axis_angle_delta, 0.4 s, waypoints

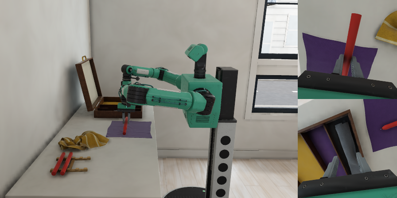R 543 -385 176, 1 0 -100, 17 99 1, 48. L 521 35 105, 3 0 -100, 100 1 3, 20. Base. Camera 405 1667 686, -2 -97 -25, -100 1 2

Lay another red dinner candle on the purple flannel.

right position: 0.0 0.0 0.0
left position: -2.3 -10.4 -3.2; rotation: -0.33 0.94 0.02 1.0; gripper: 1.9
base: 0.0 0.0 0.0
